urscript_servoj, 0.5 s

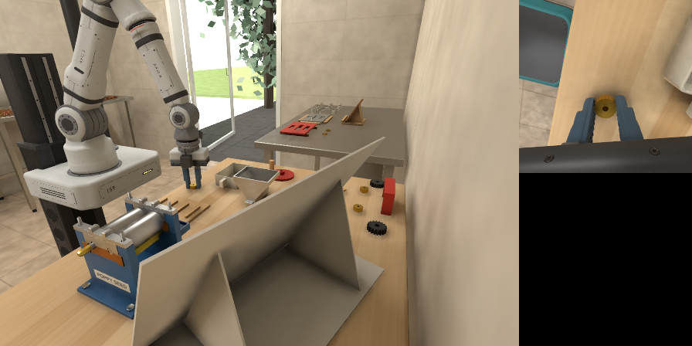R joints -13 23 137 1 20 -98, 403 82 866, 0 0 -100, 94 35 0, 23. Torso joints 498. Base. Camera 935 -554 1245, -39 83 -39, 91 41 -2
servoj([-0.2310, 0.3943, 2.3912, 0.0111, 0.3577, -1.7085])
rq_move(201)
set_torso([0.498])
set_base([0.000, 0.000, 0.0000])

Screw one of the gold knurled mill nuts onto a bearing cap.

servoj([-0.1433, 0.2572, 2.3609, 0.0057, 0.5251, -1.8429])
rq_move(255)
